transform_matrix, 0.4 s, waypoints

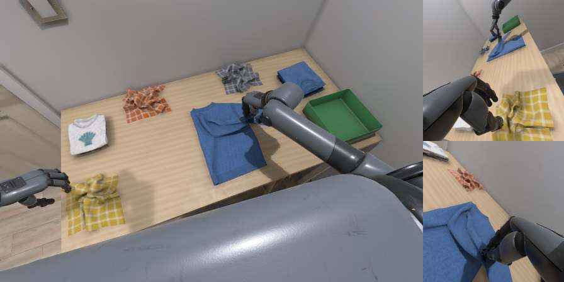R 501 -275 107, 0 -1 -100, 95 32 0, 0, tips 15 39 124, 24 53 126, 6 53 126, -13 48 121. L 348 390 161, -1 0 -100, -58 82 0, 32, tips 17 -23 124, 26 -71 125, 6 -71 125, -15 -71 121. Base. Camera 111 -17 740, 44 -12 -89, -26 -96 0
right matrix: -0.321 0.947 0.002 0.501 0.947 0.321 -0.009 -0.275 -0.010 -0.001 -1.000 0.107; gripper: 0.000; thumb: 0.015 0.039 0.124; index: 0.024 0.053 0.126; middle: 0.006 0.053 0.126; ring: -0.013 0.048 0.121
left matrix: -0.818 -0.576 -0.005 0.348 -0.576 0.818 -0.005 0.390 0.007 -0.001 -1.000 0.161; gripper: 0.032; thumb: 0.017 -0.023 0.124; index: 0.026 -0.071 0.125; middle: 0.006 -0.071 0.125; ring: -0.015 -0.071 0.121
base: 0.000 0.000 0.000

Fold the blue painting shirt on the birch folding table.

right matrix: -0.456 0.890 -0.003 0.488 0.890 0.456 -0.008 -0.255 -0.006 -0.007 -1.000 0.129; thumb: 0.021 0.071 0.110; index: 0.023 0.034 0.117; middle: 0.006 0.042 0.120; ring: -0.012 0.048 0.121
left thumb: 0.016 -0.022 0.124; index: 0.025 -0.071 0.125; middle: 0.006 -0.070 0.124; ring: -0.015 -0.072 0.121
